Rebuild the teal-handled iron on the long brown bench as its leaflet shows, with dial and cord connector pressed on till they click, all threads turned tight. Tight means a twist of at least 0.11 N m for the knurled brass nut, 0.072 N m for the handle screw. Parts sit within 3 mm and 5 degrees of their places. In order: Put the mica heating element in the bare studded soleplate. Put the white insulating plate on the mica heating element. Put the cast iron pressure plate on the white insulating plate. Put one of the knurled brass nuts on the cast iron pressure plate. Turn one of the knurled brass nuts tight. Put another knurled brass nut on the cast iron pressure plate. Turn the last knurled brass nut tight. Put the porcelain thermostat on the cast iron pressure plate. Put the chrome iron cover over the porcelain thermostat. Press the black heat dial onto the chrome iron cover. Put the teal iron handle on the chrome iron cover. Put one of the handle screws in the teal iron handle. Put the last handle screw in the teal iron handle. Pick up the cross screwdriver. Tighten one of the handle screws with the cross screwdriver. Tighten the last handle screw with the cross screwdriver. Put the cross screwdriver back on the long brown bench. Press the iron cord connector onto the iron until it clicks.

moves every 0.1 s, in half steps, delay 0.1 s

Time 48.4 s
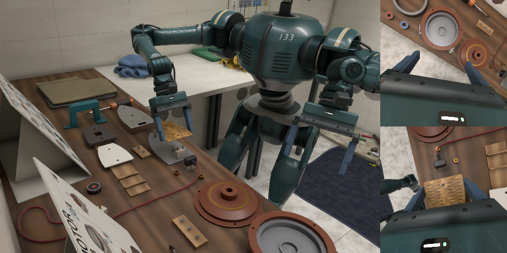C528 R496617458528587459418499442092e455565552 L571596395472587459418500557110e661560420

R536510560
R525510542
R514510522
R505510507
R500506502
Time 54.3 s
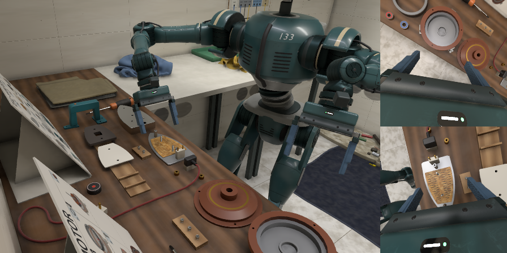C528 R480618467529587459419500442110e455565564 L571596395472587459418500557110e661560420

R415500451500502500500
R412500438500502500500
R418504435
R425514441
R440520455
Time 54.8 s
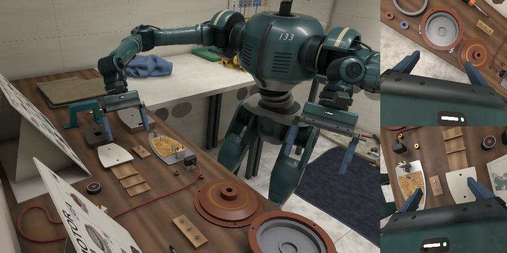C528 R455618453529586459418500443110e455566551 L571596395472587459418500557110e661560420

R457526468500502502500
R476524480
R490518492
R498512498
hold
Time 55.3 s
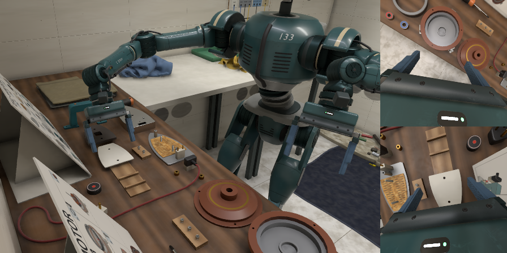C528 R447623447528587459418500443110e457569540 L571596395472587459418500557110e661560420

hold
hold
R500502498500500500496
R501504496
R504508491
R506510489
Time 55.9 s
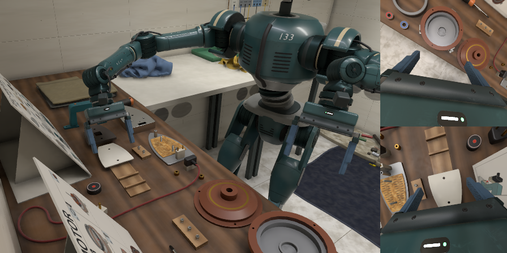C528 R447624446528587459418500443106e457570540 L571596395472587459418500557110e661560420

R508514488
R507516486
R506520487
R506522489
R505520493
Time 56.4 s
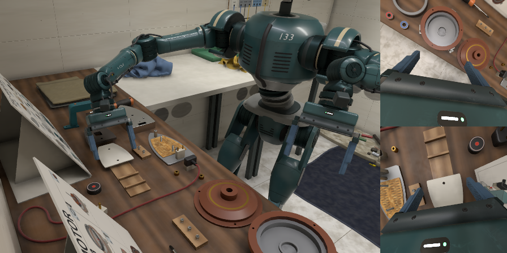C528 R449627443528587459418500443106e459571536 L571596395472587459418500557110e661560420

R501518496
R500516500
R500510500
R500506500
hold
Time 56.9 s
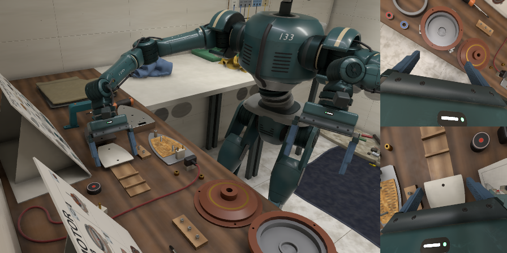C528 R450632442528587459418500443106e460574535 L571596395472587459418500557110e661560420

hold
R500498500500498500482
hold
hold
hold
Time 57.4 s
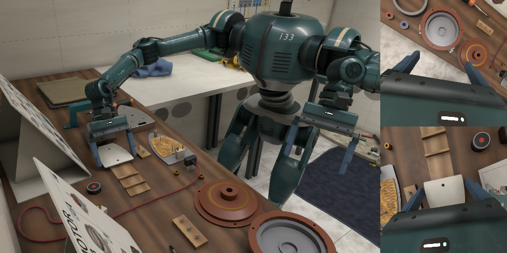C528 R450633442528587459418500442095e460574534 L571596395472587459418500557110e661560420

hold
hold
R500500500500502500494
hold
R500500500500500500500
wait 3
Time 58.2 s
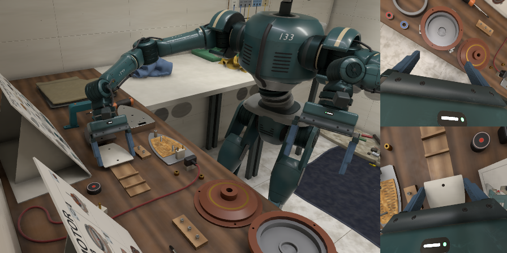C528 R450632442528587459418500443092e460574534 L571596395472587459418500557110e661560420

hold
R500494500
R500484500
R500466502
R505450503
R516444509
R532448516
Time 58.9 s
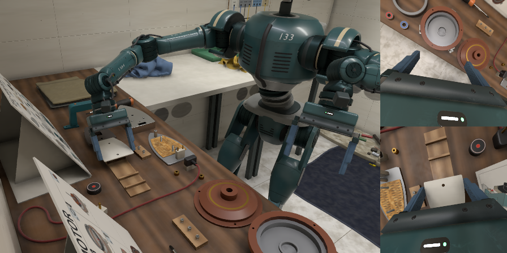C528 R450626442528587459418500443092e459571536 L571596395472587459418500557110e661560420

R552462528500498500500
R570478537
R580490543500498498500e488484555
R589496548
R591500549502496498500
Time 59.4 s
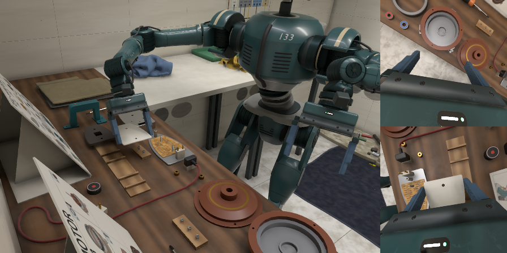C528 R465617451528587459418499442092e455565548 L571596395472587459418500557110e661560420

R591500549502496500500
R591500547
R591500547500498500500
R582502545
R571506539
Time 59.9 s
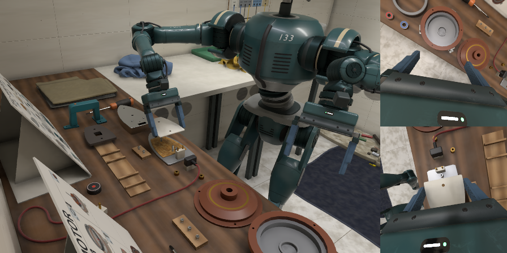C528 R488617463529587459419499441092e454564559 L571596395472587459418500557110e661560420

R555508530502498498500
R536510519
R520510510500498500500
R507508503
hold
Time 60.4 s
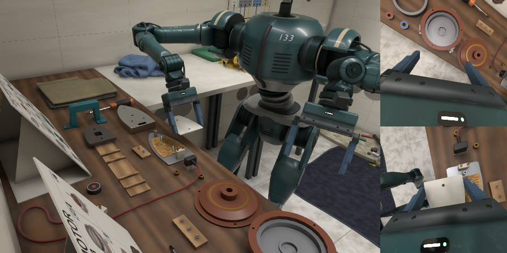C528 R503619471530587460420500440092e454565561 L571596395472587459418500557110e661560420

R500502500
hold
hold
hold
R493502495
R486502491
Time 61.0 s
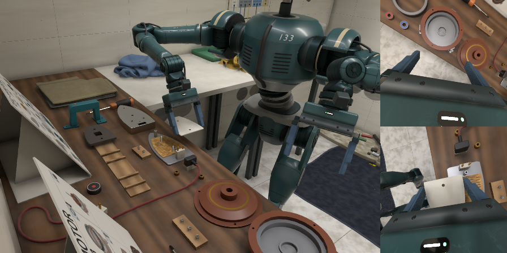C528 R503620471530587460420500440092e454565561 L571596395472587459418500557110e661560420

R478504484
R469508478e500498490
R462510473e501498484
R459512469
R464516474
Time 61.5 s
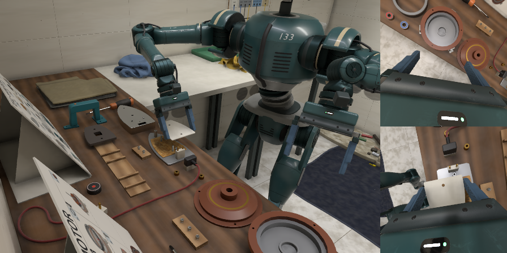C528 R496622465530587460420500439092e454565559 L571596395472587459418500557110e661560420

R474516481
R486518489
R493516493
R496512499
R498508500
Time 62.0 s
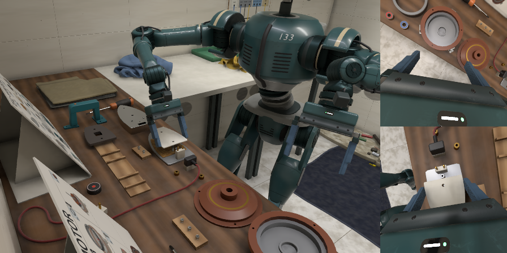C528 R490626461530587460420500440092e455567556 L571596395472587459418500557110e661560420

hold
R500502500
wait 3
R502502500
R502504500
R500506500
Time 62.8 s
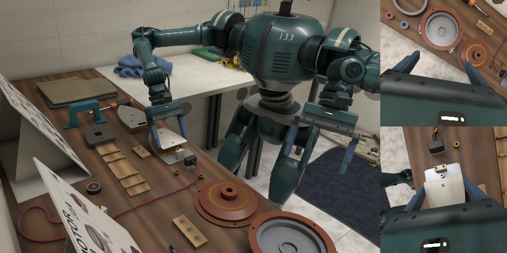C528 R490627461530587460420500440092e455568555 L571596395472587459418500557110e661560420

R500508500
R500510500
R500510500
R500512500
R500512500
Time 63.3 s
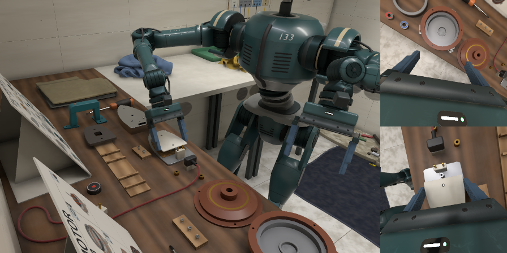C528 R490629461530587460420500439092e455569555 L571596395472587459418500557110e661560420

R500512500
R500510500
R500508500
R500506500
R500506500
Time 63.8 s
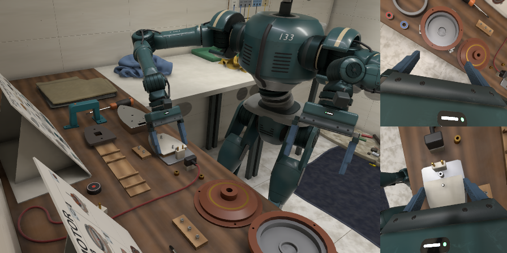C528 R490632461530587460420500440092e455570555 L571596395472587459418500557110e661560420

R500500500500500500500
R500500500502500500500
hold
hold
hold
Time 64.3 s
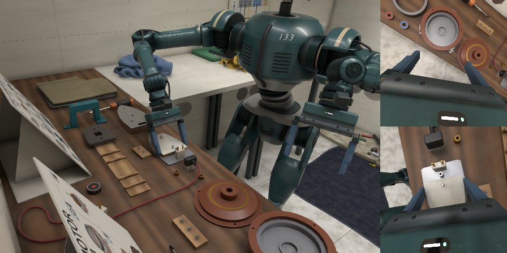C528 R490632461530587460420499440092e455570555 L571596395472587459418500557110e661560420

hold
R500500500500500500514
R502500500
hold
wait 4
R500496500
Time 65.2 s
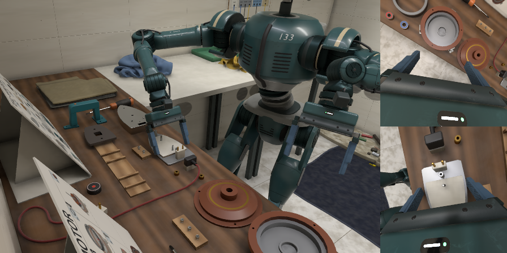C528 R491632461530587460420499440106e455570555 L571596395472587459418500557110e661560420

R500490500
R496474503
R493458504502500500504
R483444505
R469434508502500502500
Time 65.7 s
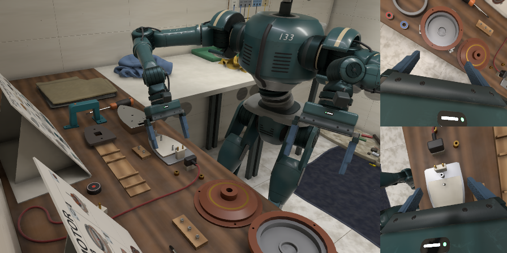C528 R490625462530587461420500440110e455568556 L571596395472587459418500557110e661560420

R452434516502502502500
R437442521504502501500
R421460526505502503500
R414478529505500503500
R407490533505502503500
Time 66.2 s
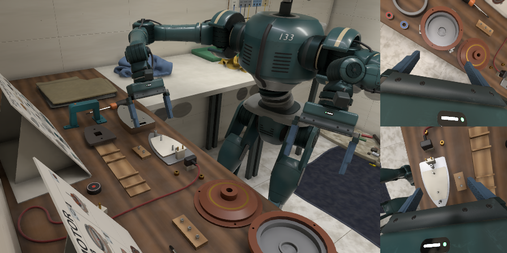C528 R473611467527589463419500441110e454562562 L571596395472587459418500557110e661560420

R402496531505502505500e499488516
R402500531507502505500
R403500533507502505500
R403504533507502505500
R405510533505502505500
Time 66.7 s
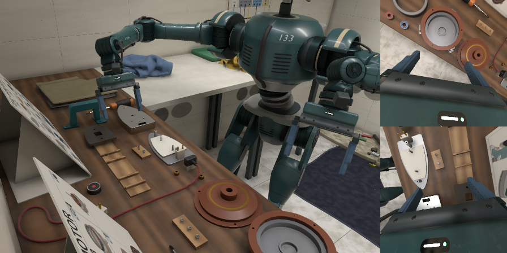C528 R449610475524591467419500442110e455560566 L571596395472587459418500557110e661561420

R412520530505502505500
R420532528505502503500
R435538521505502503500
R450538516505502503500
R467530510
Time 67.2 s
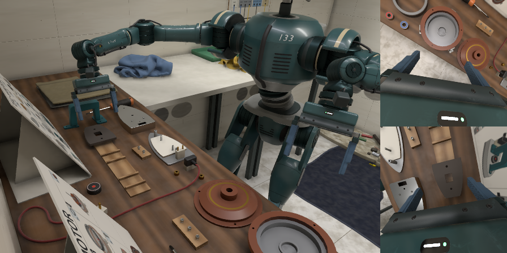C528 R425617483520594471418501443110e454563563 L571596395472587459418500557110e661560420

R483518505
R492508502
hold
hold
R500500500500500502494
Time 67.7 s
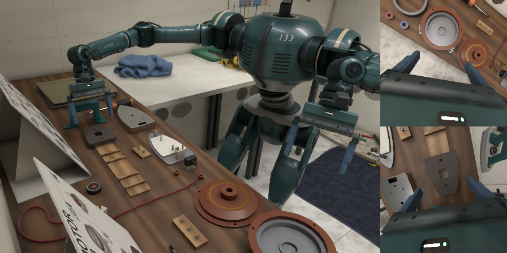C528 R422621484520594472417500444110e454564561 L571596395472587459418500557110e661560420

R502504500503500504500
R502508498507500505500
R502514491514500507500
R506520487519500513500
R507526486523498516500
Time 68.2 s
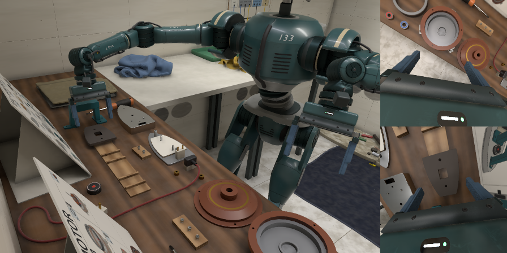C528 R422622483516596477417500444104e454564559 L571596395472587459418500557110e661560420

R507526486524498518500
R506528487522498516500
R504528489519500515500
R503526493512500510500
R503522495507500505500
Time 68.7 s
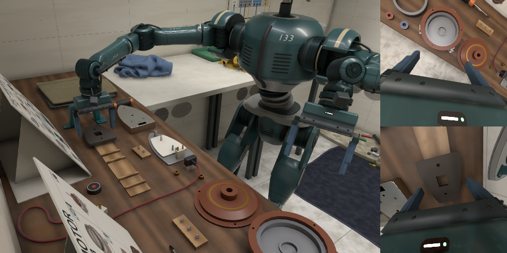C528 R424630479501600498418500443104e455564548 L571596395472587459418500557110e661560420

R502516500
R500510500
hold
R500502500
R500500500500500500466
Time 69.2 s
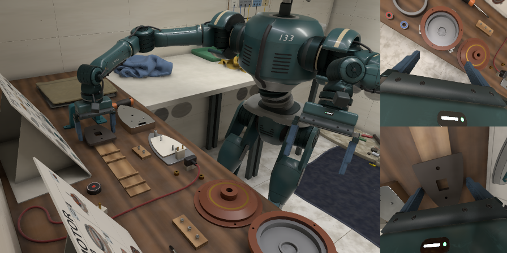C528 R424633479499600500418500443104e455565546 L571596395472587459418500557110e661560420

hold
hold
hold
hold
hold
